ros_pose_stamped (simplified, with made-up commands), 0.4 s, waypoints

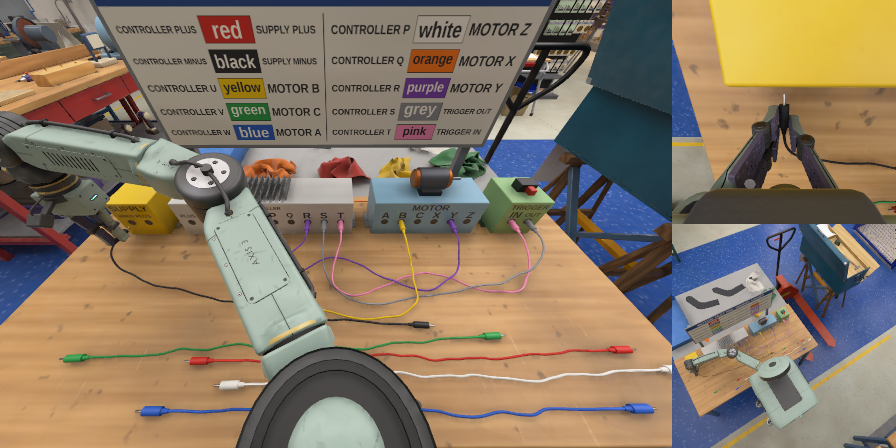R 596 540 63, 3 0 -100, 0 -100 0, 12. Base. Head 0 46. Camera 236 0 478, 69 0 -72, 0 -100 0
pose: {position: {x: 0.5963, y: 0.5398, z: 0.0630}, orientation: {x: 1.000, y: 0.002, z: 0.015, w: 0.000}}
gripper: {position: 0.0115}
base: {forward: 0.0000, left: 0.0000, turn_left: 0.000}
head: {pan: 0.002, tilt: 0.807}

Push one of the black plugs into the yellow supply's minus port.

pose: {position: {x: 0.6092, y: 0.5424, z: 0.0618}, orientation: {x: 1.000, y: 0.003, z: 0.015, w: 0.000}}
gripper: {position: 0.0000}
head: {pan: 0.005, tilt: 0.805}
